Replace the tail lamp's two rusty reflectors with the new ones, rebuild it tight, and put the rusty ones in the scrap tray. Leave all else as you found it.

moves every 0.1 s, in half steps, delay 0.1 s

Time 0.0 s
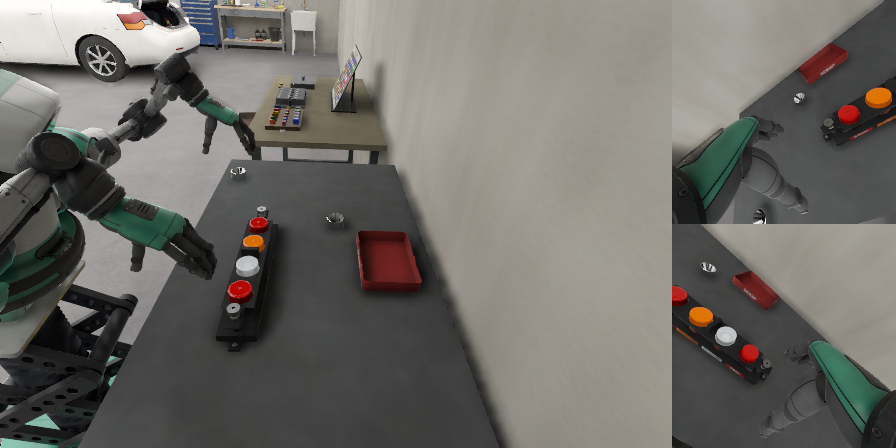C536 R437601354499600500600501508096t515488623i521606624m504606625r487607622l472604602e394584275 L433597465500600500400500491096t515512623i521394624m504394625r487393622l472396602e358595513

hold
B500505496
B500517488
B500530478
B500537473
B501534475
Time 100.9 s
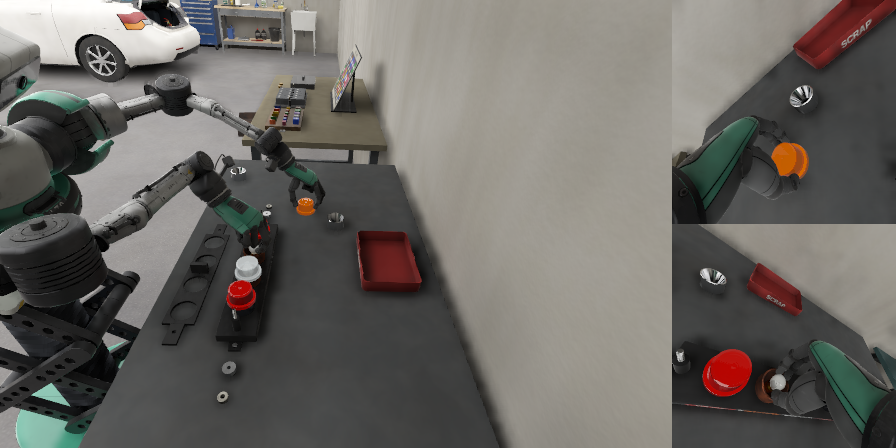C536 R456635409501600500596499471020t515530625i524565626m506564625r490540566l479539560e412579333 L485643475500600500400500498047t515484624i524422625m506421625r490457556l478458551e386576512

Rt500506498i500495499m500498499 L500436500t500505500i500497500m500497500l500501503
Rt501517495i498489497m499494497r500500498l500500498 L500440500t500502500i500499500m500500501r500502507l501502506
Rt502523492i498486496m499491495r500500497l501500497 L500460500i500501500m500501500l500500503
Lr500500504l500499503
Rm500492497r500500497l501501497 Ll500500502
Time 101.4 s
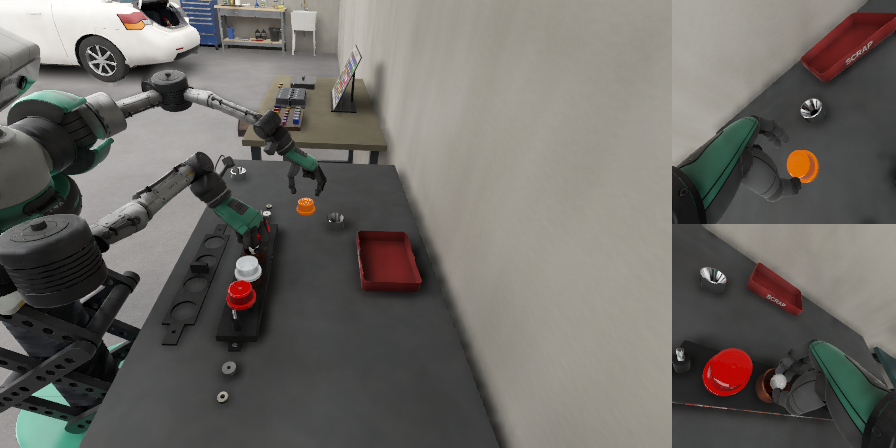C536 R456635409501600500596499471016t515532624i524565626m506561624r490540564l479539557e412579333 L485631475500600500400500498055t515488624i524418625m506418625r490459563l478460556e384573512

Rt502520493i497486496r500500497 L500498498r500500502
Rl500500498
Rr500500497l500500498 Ll501500501
Lr500501501l501500501
Rm500493497r500501497l500501498
Ll500501501
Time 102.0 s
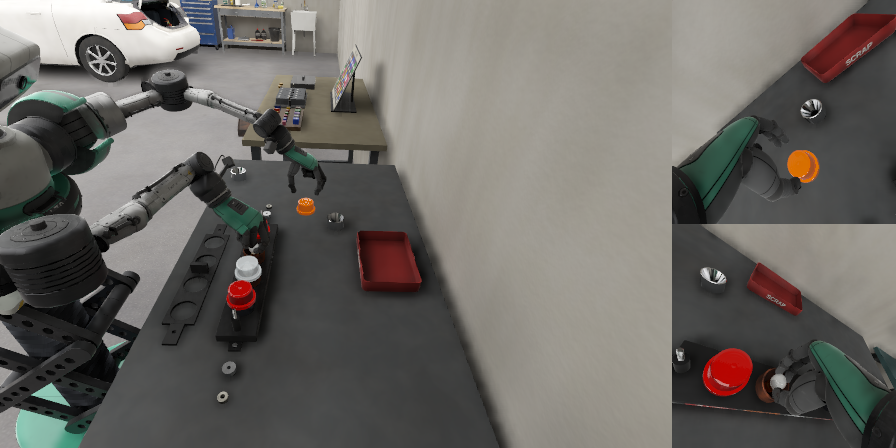C536 R456635409501600500596499471016t515532624i524565626m506561624r490540558l479540553e412579333 L485630475500600500400500498054t515488624i524419625m506418625r490460566l479460559e384573512

hold
Rr500501498l500501498
hold
R500500500500498502500 Ll501500500
R500500500500488500500r499502499e498492492
R500500498500478500500
R500500498500468500500
R502500500500460500500t502524491i498484494m500493497
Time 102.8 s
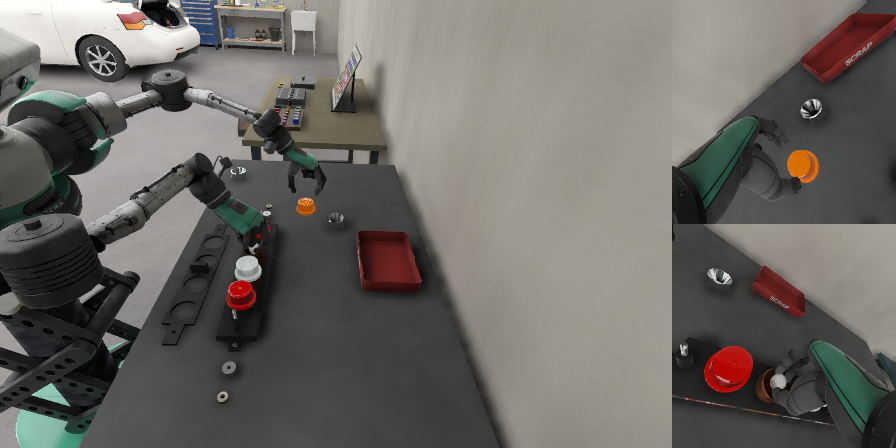C536 R456635409501600500598499481016t516532624i524565626m506560624r490543556l478542551e412578330 L485630475500600500400500498054t515488624i524419625m506418625r490460566l479461560e384573512

R502500500500446500500t501527489i498482493m500492496
R502500500500432500500t500530487i497481493m500492496e484502447
R502498502498414500500t499530487i497481493
R502496502498402500500t498529487
R502496500500398500500t498526489i498482494m500494497
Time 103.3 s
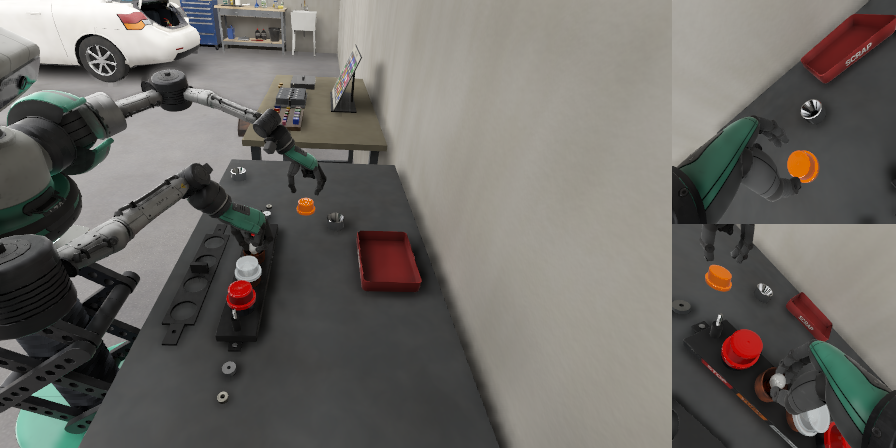C536 R457635409500600499593500537015t517532624i523565626m506560624r490543556l478542551e408579317 L485630474500600500400500498054t515488624i524419625m506418625r490460566l479461560e384573512

R502496500500402500500t500523492i498484495m500494498
R502494500500410498500t502525490i497483494m500491497e496516490
R502492500500416498500t503528488i497481493m500489496
R502492500500426500500m500489495
R500498500500438500500
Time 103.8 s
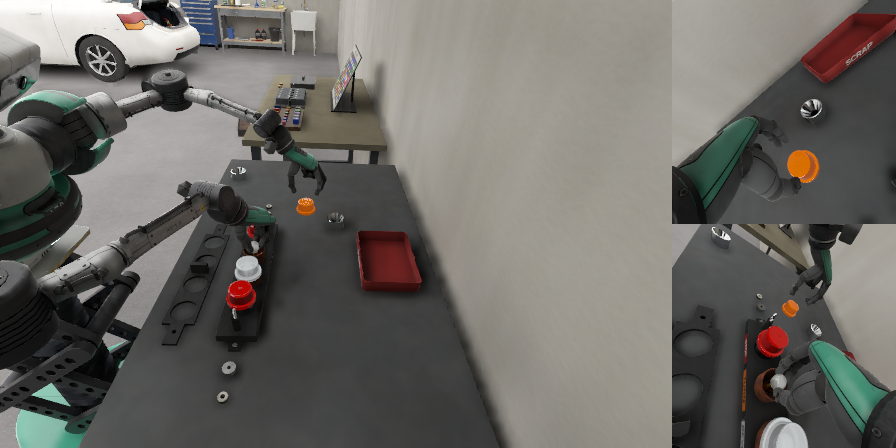C536 R457634409501600500538500592015t514533624i524564626m506561625r490543556l478542551e407585315 L485630475500600500400500498054t515488624i524419625m506418625r490460566l479461560e384573512

R500500502500460500500
R498500500500482500500
Rt504527489i497482494m500490496
Rt503520493i497486495m500494497
R500500500
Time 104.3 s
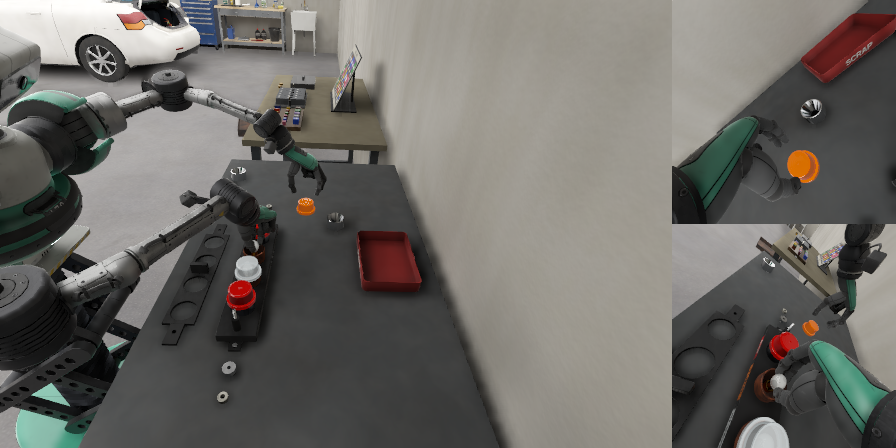C536 R457634409500600500515500599015t514533624i525564626m506561624r490543556l478542551e408587317 L485630475500600500400500498054t515488624i524419625m506418625r490460566l479461560e384573512

R500494500
R500480500
R500456498 L498492498t500504500i500495500m500496500
R498428496e500464500 L498470496
R497416480e494460490 L491454482t500504500i500496500
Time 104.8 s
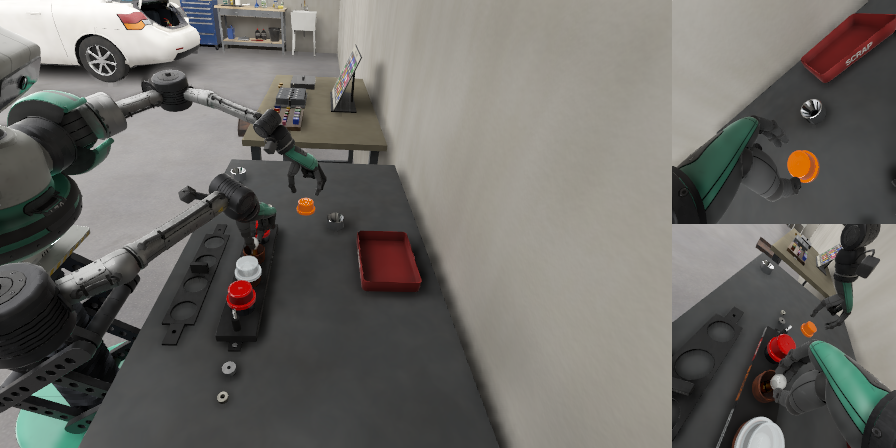C536 R457628409500600500515500599016t514532624i524564625m506561624r490543556l478542551e408584317 L485630474500600500400500498058t515489624i524416625m506417625r490460566l479461560e384573512

R497432446e482472463 L476456449
R496460414e471490441 L464470418e504476490
R497482394t504522492i497485495m500493498e461502430 L459486402e511478484
R495494388e455508430 L457494400e513482479
R495498388t505525490i497483494m500492497e453508434 L455498398e521484477
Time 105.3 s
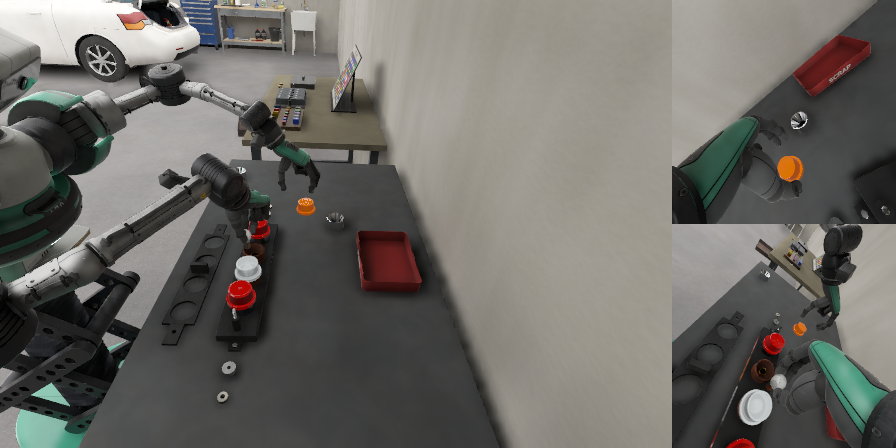C536 R457616391501600501516499599016t514532624i524564626m506561624r490543556l478542551e400581303 L477622458500600500400500498063t515492624i524414625m506415625r490460566l479461560e386567509

R493502390t505528489i497482494m500490496e453510438 L455500400e527484473
R495498390t505529488i497481493e451506444 L455500400e528484465
R497498388e450506450 L457500398e532482459
R497498388e452504456 L457498398e534480454
R495500388e454504460 L455500400e536482452
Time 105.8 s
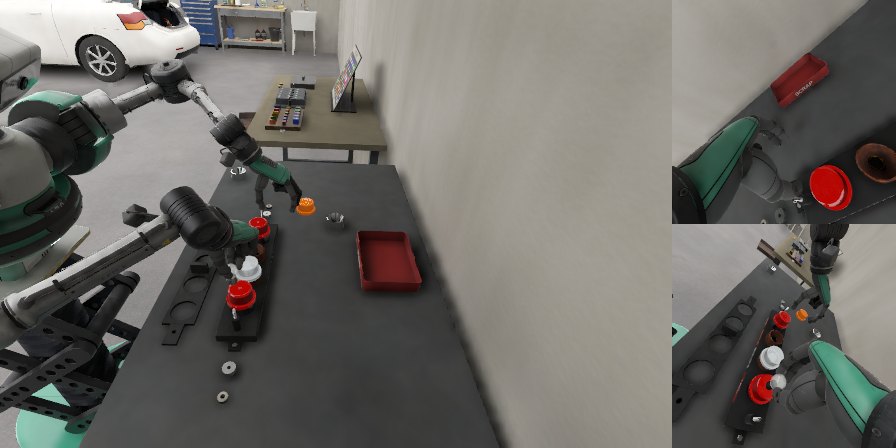C536 R455616363501600501516499599015t515532624i523565626m506561624r490543556l478542551e387583289 L466622432501600500400501498063t515492624i524414625m506415625r490460566l479461560e393563500

R495500390t503527488i498481493m500491496e456504466 L455502400e535484444
R495498390t502522492i498484495m500494498e457502470 L460510412e533488445
R495500390t502520493i498485495m500495498 L471526437
R497500398 L484532465
R498498418 L495520488
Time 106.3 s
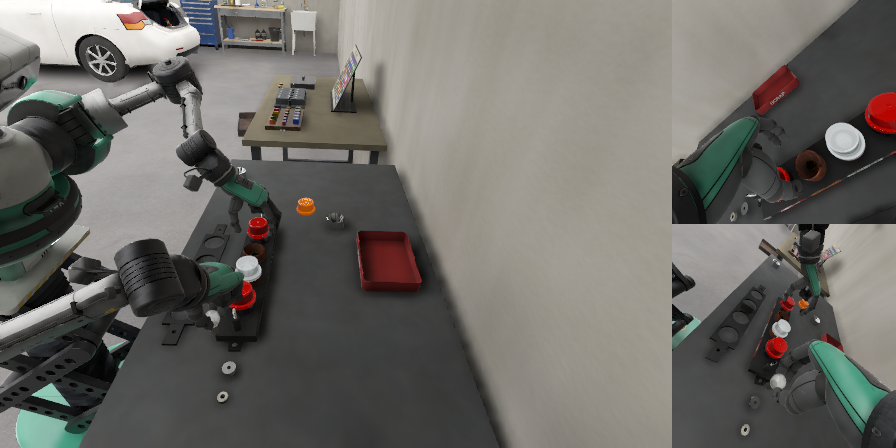C536 R454616335501600501516499599016t515532624i524565626m506561625r490543556l478542551e377584281 L457625411500600500400500498063t515492624i524414625m506415625r490460566l479461560e400562489

R497498446
R497498474
hold
R500500500
hold
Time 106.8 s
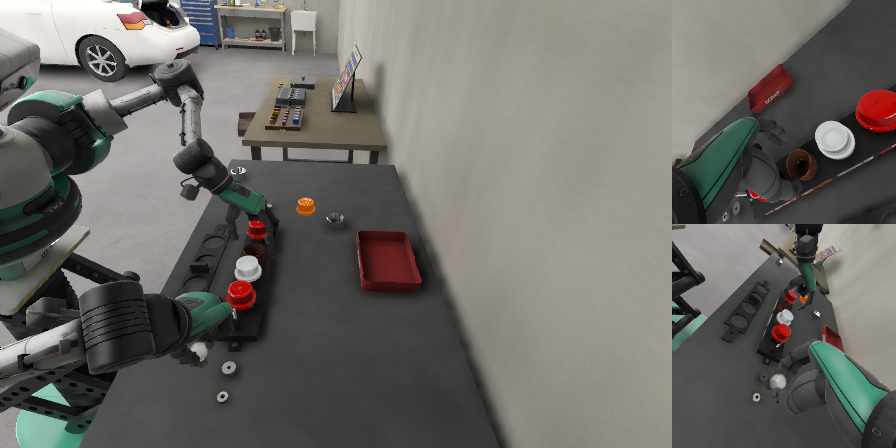C536 R454616325500600500516500599016t515532624i524565626m506561625r490543556l478542551e375584280 L457627411500600500400500498063t515492624i524414625m506415625r490460566l479461560e401562488

hold
hold
L498520500
L498542500
L498556500
L500550500t500496500i500503500m500503500
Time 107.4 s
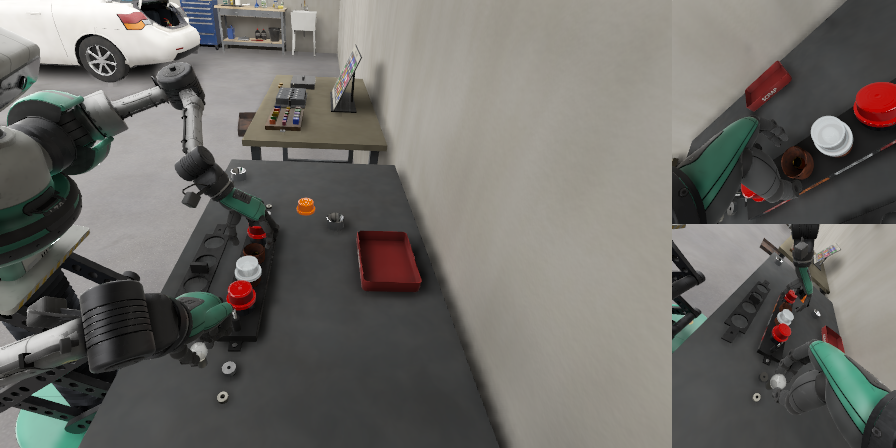C536 R454616325500600500516500599016t515532624i524565626m506561625r490543556l478542551e375584280 L457634410500600500400500498063t515492624i524414625m506415625r490460566l479461560e402565488

L498534500t500491500i500509500m500508500e504508498
L498518500t500488500i500512500m500512500
Lt500496500i500502500m500502500
L498500500t501489499i499504500m500504499r500499498l500500498
L498488500t502478496i499509499m500509498r500500497
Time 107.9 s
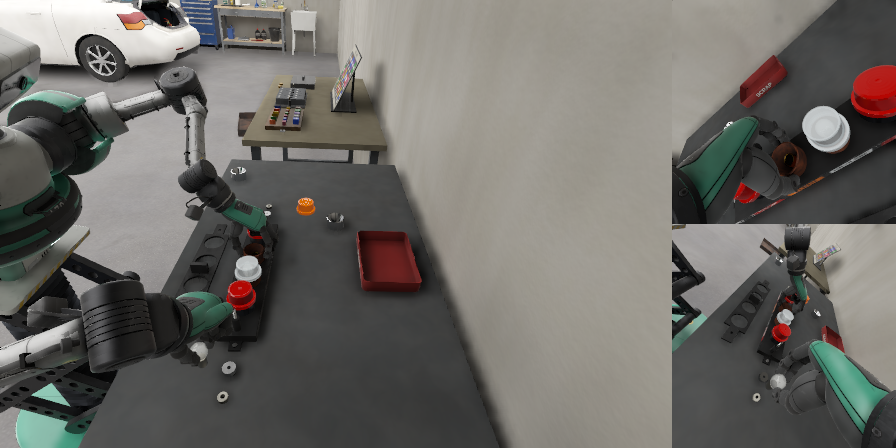C536 R454616325500600500516500599016t515532624i524565626m506561625r490543556l478542551e375584280 L457638410500600500400500498048t515484624i524421625m506421625r490460566l479461559e403566487

L500468500t502473494i499513498m500513497l501500497
L502442502i499513498r500500497
L508424508t502472493i498517497m499516496r500500497l501499497
L527428531i498516497e479476523
L551442556r500500497l500500498e477486531
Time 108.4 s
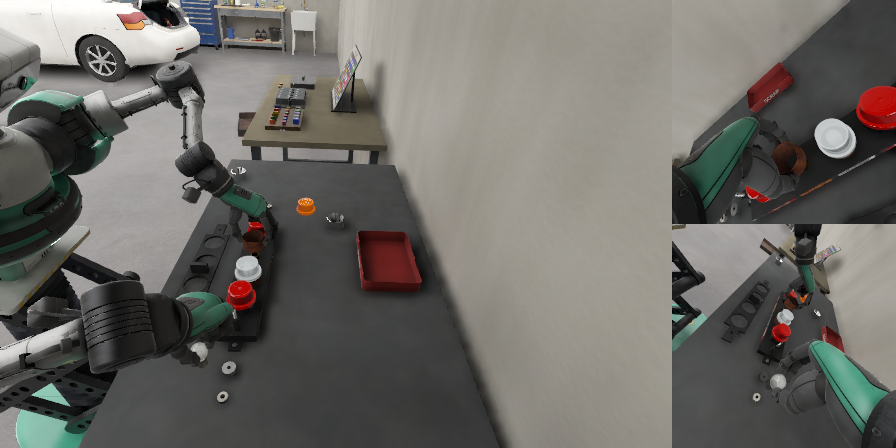C536 R453616325500600500516500599016t515532624i524565626m506561625r490543556l478542551e375584280 L459625413500600500400500498044t515482624i524423625m506422625r490460561l479460555e400562490

L569468575t502471492l500500498e481500531
L576490584e485514531
L580498588r500499498l500499498e487518529
L576508586e493522522
L563532573e499524512
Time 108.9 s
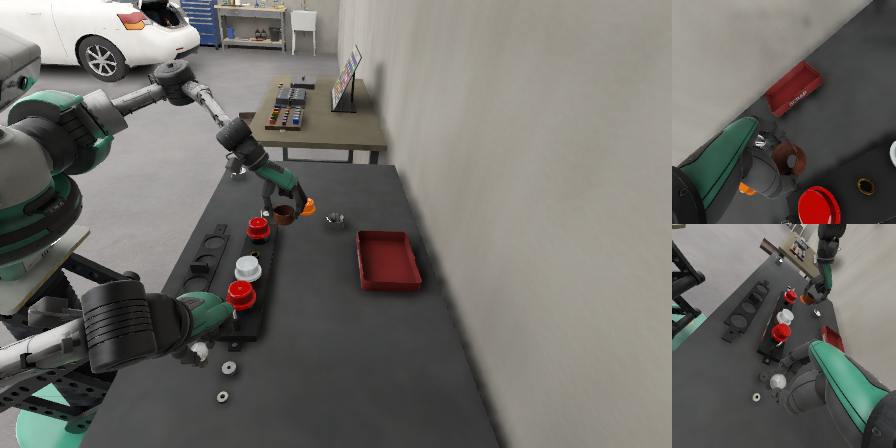C536 R454616325500600500516500599016t515532624i524565626m506561625r490543556l478542551e375584280 L477621433500600500400500498044t515482624i524423625m506423625r490459558l478460552e396565497

L549564556r500499499l500499499
L529590531
L511596513
Rt501520493i498484494 L500578500r500499499
L496550498e506516496
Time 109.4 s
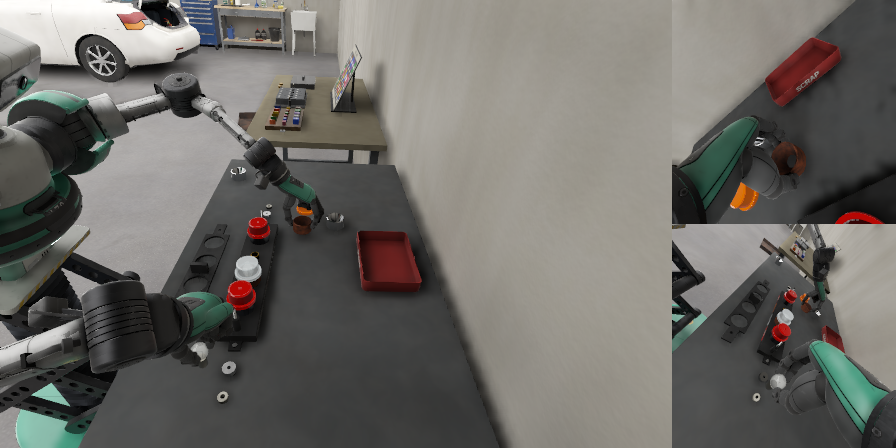C536 R454616325500600500516500599016t515532624i524565626m506561625r490543556l478542551e375584280 L484639441500600500400500498044t515482624i524423625m506423625r490459557l478459551e398572498

L496524498e502504498
Le502502498
hold
hold
Lt502478495i499511498m500511497r500499499
Lt500492499i500504499m500504499r500499500
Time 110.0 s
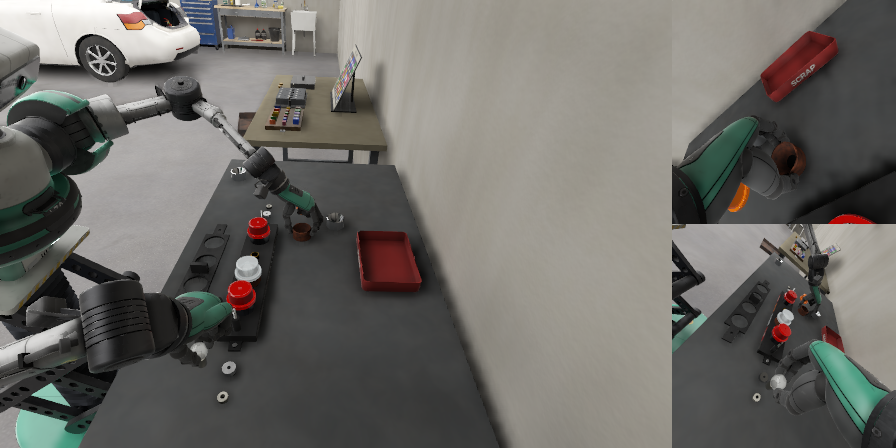C536 R453616325500600500516500599016t513532624i524564625m506561625r490543556l478542551e375584280 L484643441501600500400501498044t515482624i524423625m506423625r490458556l478459551e399574497

Rt504521493i497485495 Lt500501500i500499500m500499500r500501500
Lt500501500i500499500m500499500r500501500
Lt500501500i500498500m500498500
L500500500500502500500t500502500i500497500m500498500
Lt500506500i500495500m500495500r500500502l500501501
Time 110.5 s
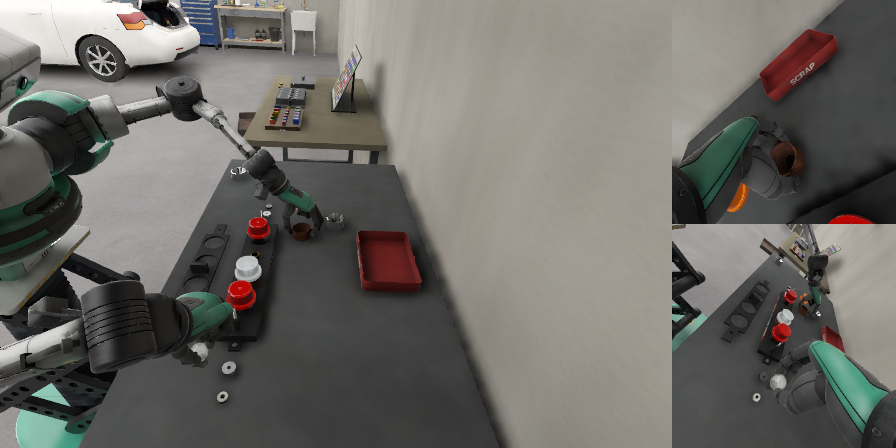C536 R454616325500600500516500599016t514532624i524564625m506561625r490543556l478542551e375584280 L484644441500600500400500499050t514485624i524421625m506420625r490458556l478459551e399575497

Lt501505500i500497500m500496500r500501504l500501504
Lt501502500i500499500m500499500l500501503
Lr500501506l501501506
Rt505521493 L500496500t500499500
L500480500r500500504l501501504
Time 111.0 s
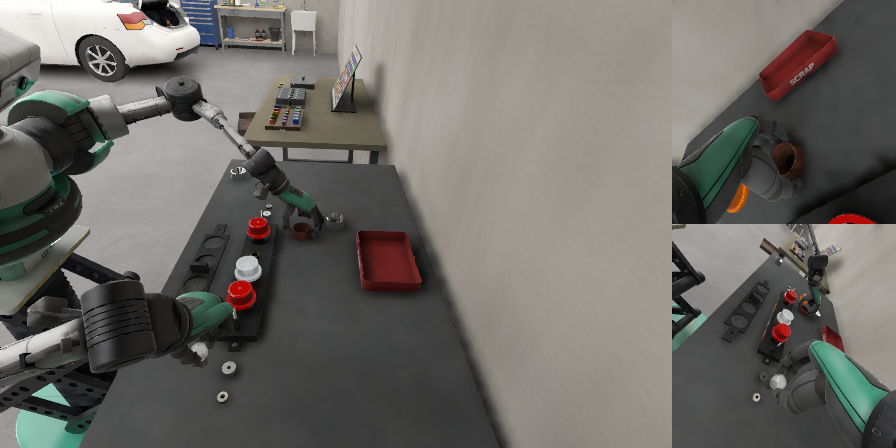C536 R454616325500600500516500599016t514532624i524564625m506561625r490543556l478542551e375584280 L484644441500600500400500499056t515489624i524418625m506417625r491460563l479461557e399575497

L502462500t500503500i500497500m501497500
L508438506t500504500i500496500r500500502
L519428515i500497500e496474498
L547440530e503478488
L570470543
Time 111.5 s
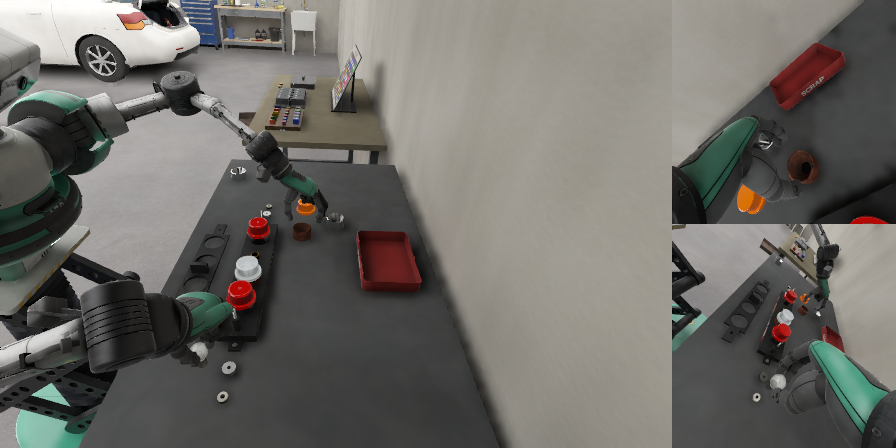C536 R453616325500600500516500599016t515532624i524564625m506561624r490543556l478542551e375584280 L488630444500600500400500499062t515492624i524415625m507415625r491460566l479461559e398570497

L586492552
L584502554
L566508543
L545512530
L523510515
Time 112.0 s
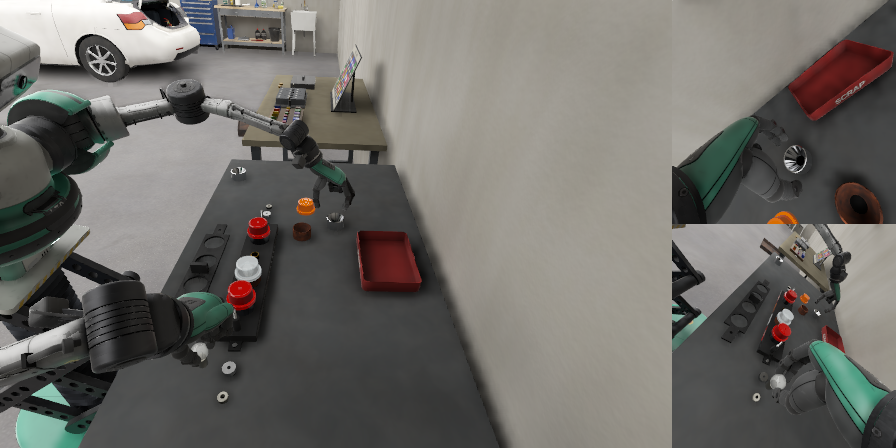C536 R454616325500600500516500599016t515532624i524564625m506561624r490543556l478542551e375584280 L506631455499600500400499499063t515492624i524415625m507415625r491460566l479461559e404575489

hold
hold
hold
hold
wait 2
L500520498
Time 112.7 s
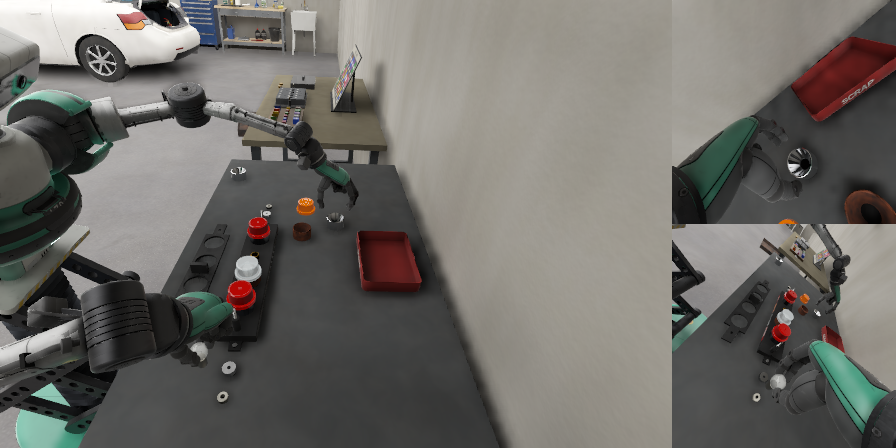C536 R454616325500600500516500599016t515532624i524564625m506561624r490543556l478542551e375584280 L507631456500600500400500499063t515492624i524415625m507415625r491460566l479461559e404576488

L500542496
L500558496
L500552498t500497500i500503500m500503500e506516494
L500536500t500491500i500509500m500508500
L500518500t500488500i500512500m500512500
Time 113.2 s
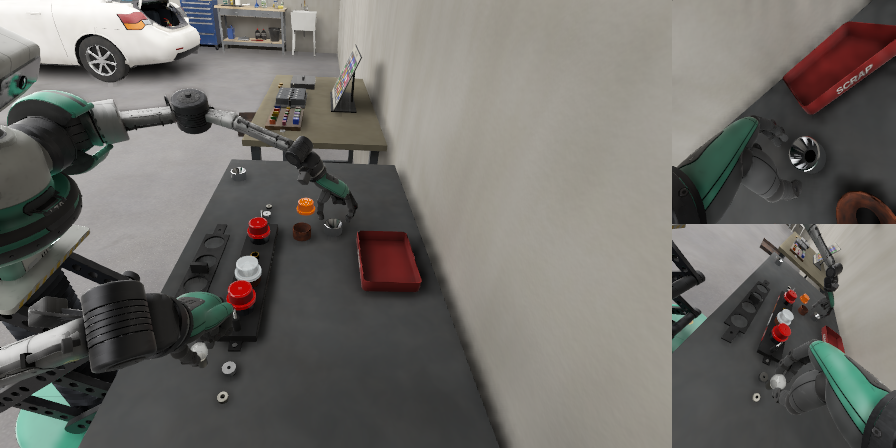C536 R454616325500600500516500599016t515532624i524564625m506561624r490543556l478542551e375584280 L508643455500600500400500499057t515489624i524418625m507418625r491460566l479461559e405580487

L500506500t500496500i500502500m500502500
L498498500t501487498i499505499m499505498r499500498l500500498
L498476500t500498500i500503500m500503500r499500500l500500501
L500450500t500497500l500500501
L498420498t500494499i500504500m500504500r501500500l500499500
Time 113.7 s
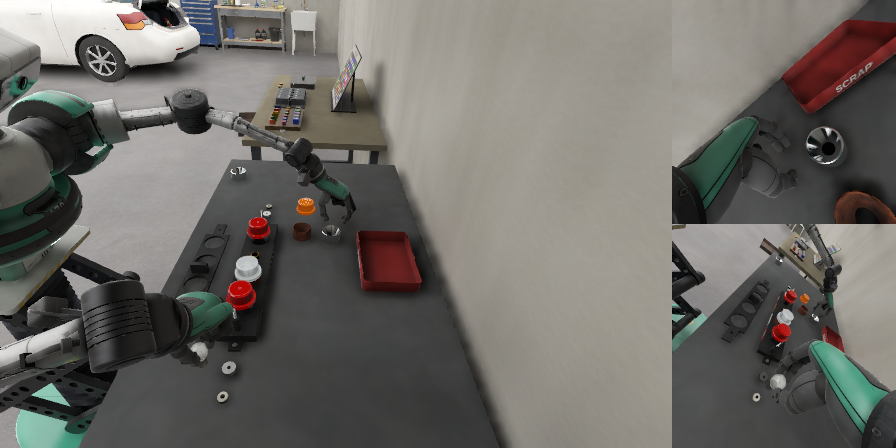C536 R454616325500600500516500599016t515532624i524564625m506561624r490543556l478542551e375584280 L508639455500600500400500499037t515479624i524427625m506426625r490460565l479461559e405579487

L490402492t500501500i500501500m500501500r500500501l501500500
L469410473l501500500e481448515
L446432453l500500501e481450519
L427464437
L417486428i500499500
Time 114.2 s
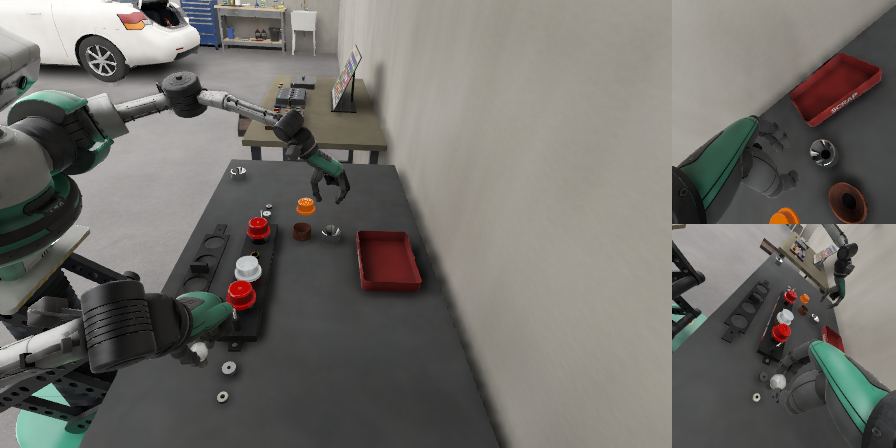C536 R454616325500600500516500599016t515532624i524564625m506561624r490543556l478542551e375584280 L498620447501600500400501499037t515479624i524428625m506428625r490460566l479461560e401568492

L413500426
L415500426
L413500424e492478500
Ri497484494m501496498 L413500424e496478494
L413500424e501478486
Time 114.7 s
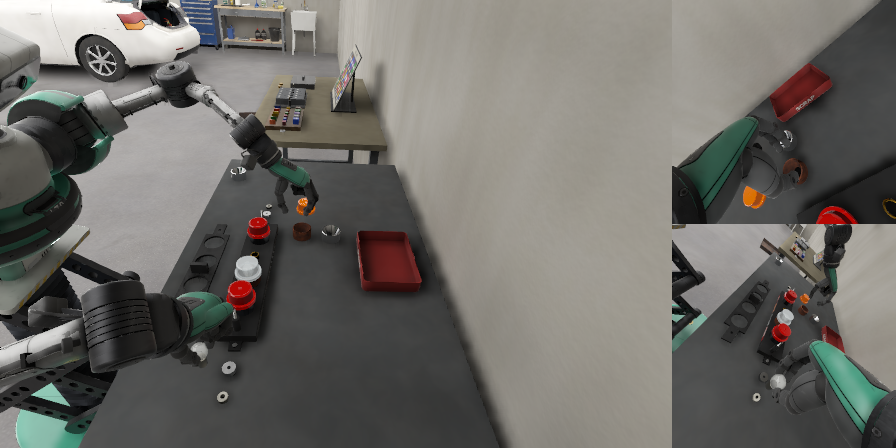C536 R454616325500600500516500599016t515532624i524564625m506561624r490543556l478542551e375584280 L477620428501600500400501499037t515480624i524427625m506428625r490460566l478461560e398563494

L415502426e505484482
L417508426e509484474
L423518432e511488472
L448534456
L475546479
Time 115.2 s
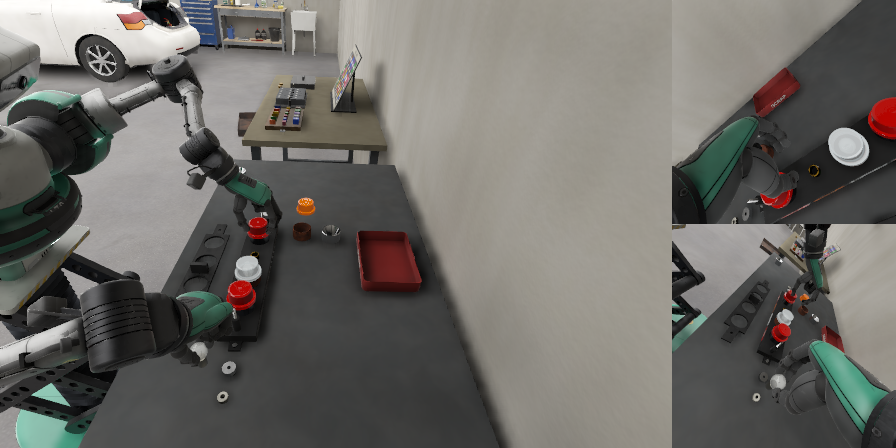C536 R453616325500600500516500599016t515532624i524564625m507561624r490543556l478542551e375584280 L458624411501600500400501499037t515480624i524427625m506428625r490460566l478461560e400560489

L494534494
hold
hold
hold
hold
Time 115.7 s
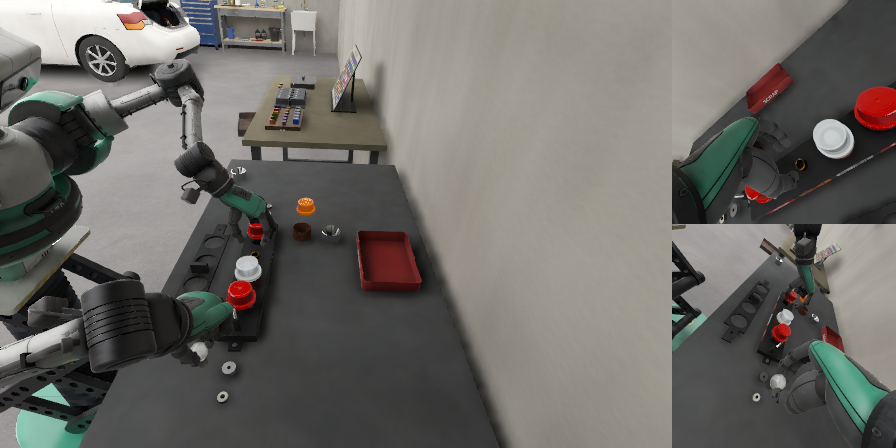C536 R453616325500600500516500599016t515532624i524564625m507561624r490543556l478542551e375584280 L457628410500600500400500499037t515480624i524427625m506428625r490460566l478461560e401562488

hold
hold
L504478504500504500500t500506500i500494500m500493500
L514460509500508500500t500512500i500488500m500488500
L543460526500510500500t500512500i500488500m500488500
L570480545500510500500e493506516
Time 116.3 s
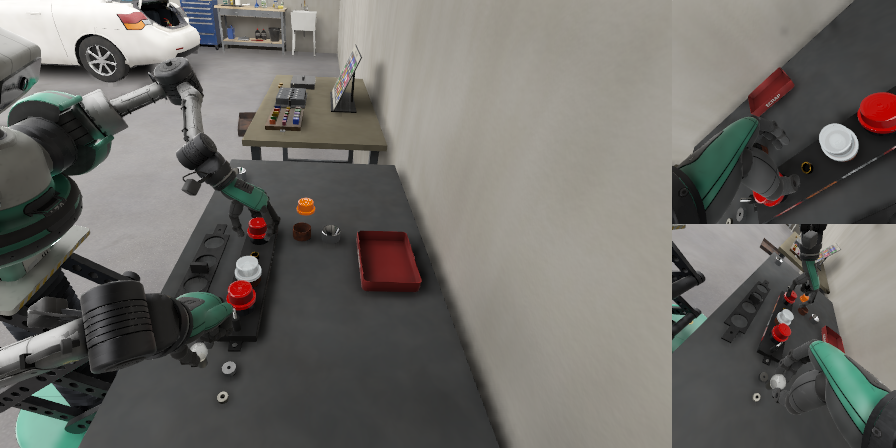C536 R453616325500600500516500599016t515532624i524564625m507561624r490543556l478542551e375584280 L460623412500600500400500504057t515489624i524417625m507417625r490460566l478461560e399561490

L589494558500508500500e497514514
Rt505521492m500496499 L595498560500510500500e502514506
L593500558500510500500
L593498556500510498500
L593500556500510498500
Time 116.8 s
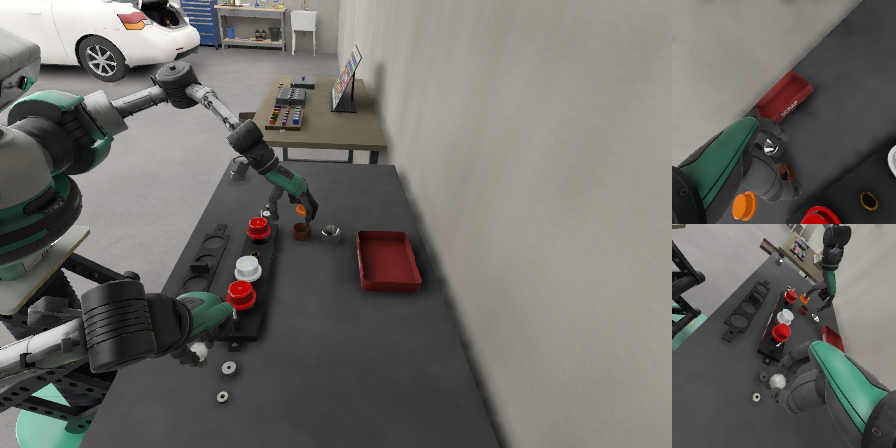C536 R454616325500600500516500599016t517532624i524565625m507561624r490543556l478542551e375584280 L484622427500600500401499512063t515492624i524414625m507414625r490460566l478461560e400565491

L591502558500510498500
L587514556498510498500
Rt502521492 L580530550500510498500
L555544533500510498500e521536473
L527548513500510498500e511526484
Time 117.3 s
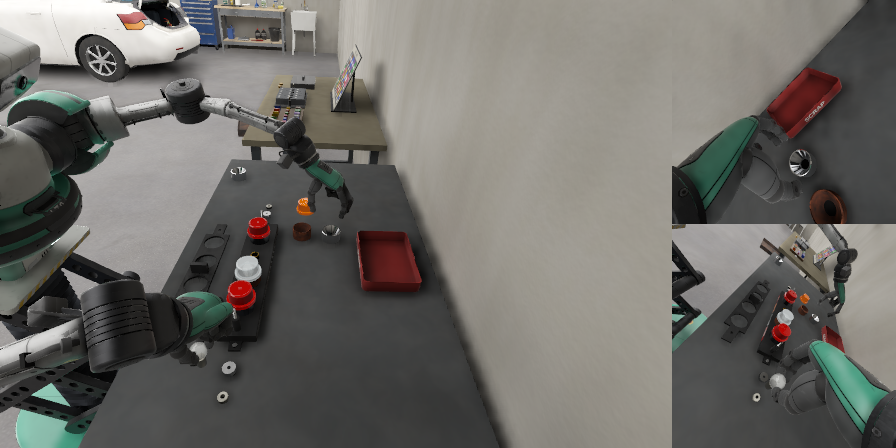C536 R454616325500600500516500599016t517532624i524565625m507561625r490543556l478542551e375584280 L504627440500600500402500521063t515492624i524414625m507414625r490460566l478461560e406575485

L506532502
L500512500
hold
hold
hold
hold
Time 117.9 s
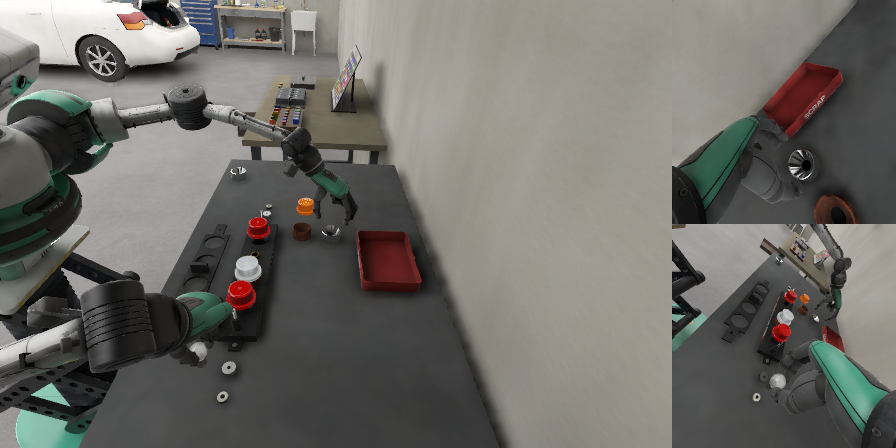C536 R454616325500600500516500599016t516532624i524565625m507561625r490543556l478542551e375584280 L505631440500600500403500524063t515492624i524414625m507414625r490460566l478461560e406576484

hold
Rt502520493
hold
L498498500
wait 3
L496520496
L494542494
L494558496
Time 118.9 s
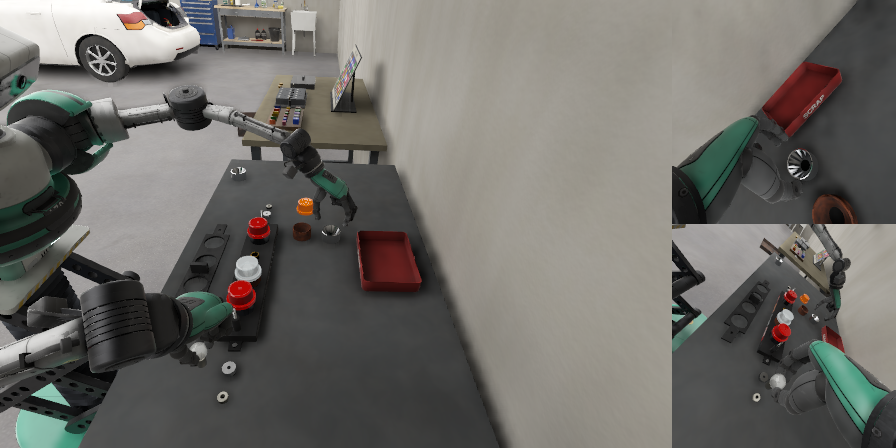C536 R453616325500600500516500599016t516532624i524565625m507561625r490543556l478542551e375584280 L504635440500600500403500524063t515492624i524414625m507414625r490460566l478461560e406578485

L496554498t500496500i500503500m500503500
L498538500t500490500i500509500m500508500
L498518500t500487500i500513500m500512500
Rt501520493 L500504500500500500500t500496500i500502500m500501500r500500499
L498498500t501489499i499504500m500504499r500500498l501500498
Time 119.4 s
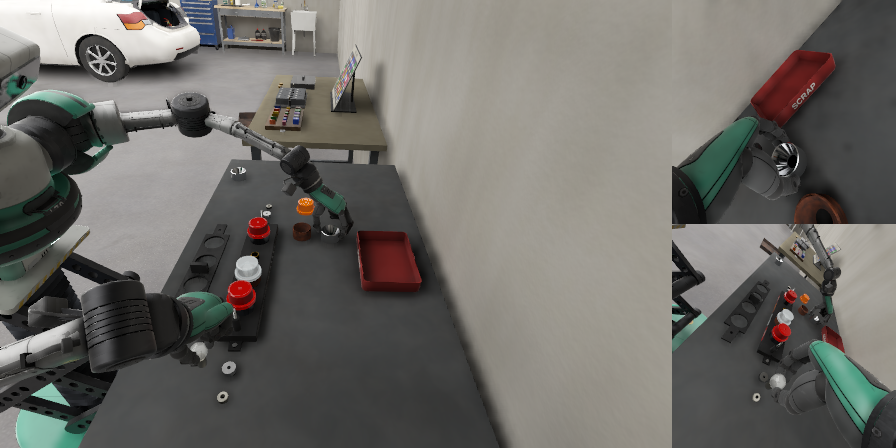C536 R454616325500600500516500599016t516532624i524565625m507561625r490543556l478542551e375584280 L504643440501600500403500524047t515485624i524423625m507422625r490460566l478461560e406581485

L498478500t502478496i499508499m499508498r500500497
L500452500t502472494i499514498m499513497r500500497l501500497
L498420498500498500500t501475494m500513497r500500497e496460502
L490402494500494500500t501473493i499517497m500516496r500500497l501500497e492448504
L465408480500490500500r500500497
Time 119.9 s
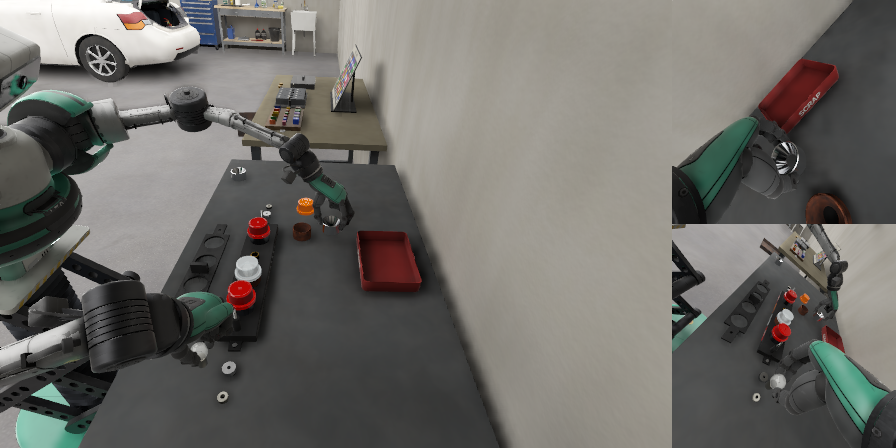C536 R454616325500600500516500599016t515532624i524565625m507561625r490543556l478542551e375584280 L503630439500600500402500522044t515481624i524423625m506422625r490460562l479461556e405575485

L440432463500488500500i498516497r500500497l500500498
L418462452500486502500t502472492r500499497l500500498
L409484444500486502500e479464521
L403498441500486502500i498515497r500499498l500499498e483468513
L403500441500484500500e486472507
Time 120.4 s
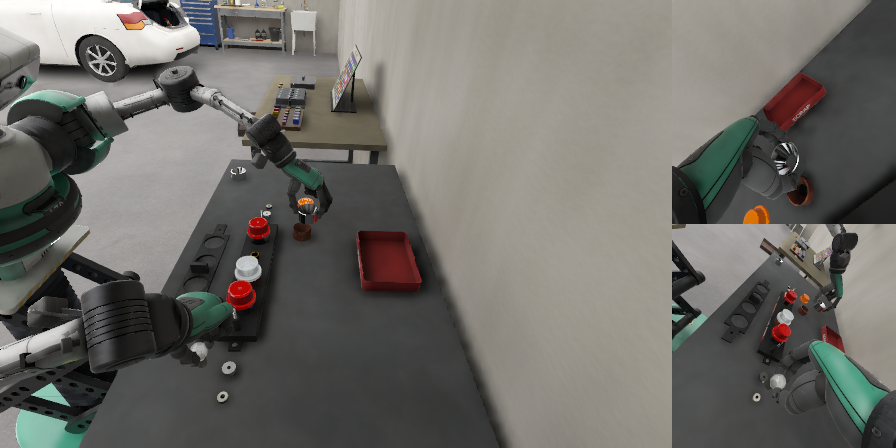C536 R454616325500600500516500599016t515532624i524565625m507561625r490543556l478542551e375584280 L486620429501600500401501512044t515482624i524423625m506423625r490459559l479460553e401566490

L403498439500484500500e492474498
L403506439500486502500r500499498l500499499e496476490
L407506440500490502500
L412520446500492502500
L442534465r499498499l500499499
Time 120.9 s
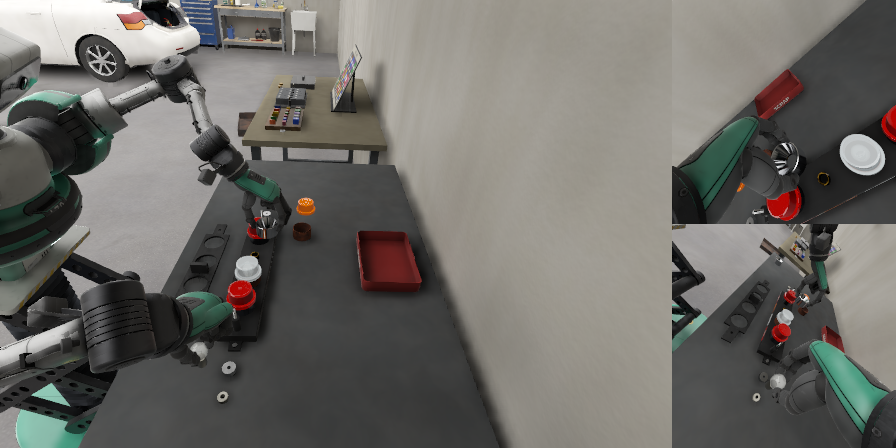C536 R454616325500600500516500599016t515532624i524565625m507561625r490543556l478542551e375584280 L460622413501600500400501499044t515482624i524423625m506423625r490458556l478459552e399559489

L473544483
L492534496
L498514500
hold
hold
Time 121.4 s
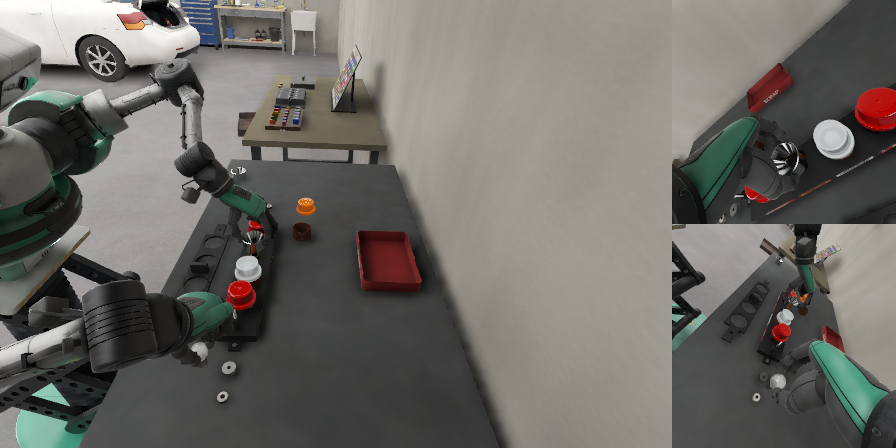C536 R454616325500600500516500599016t515532624i524565625m507561625r490543556l478542551e375584280 L457628410500600500400500499044t515482624i524423625m506423625r489457556l478458551e401561488

hold
hold
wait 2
L500514500
L500530500e504504496
L498534500e506508492
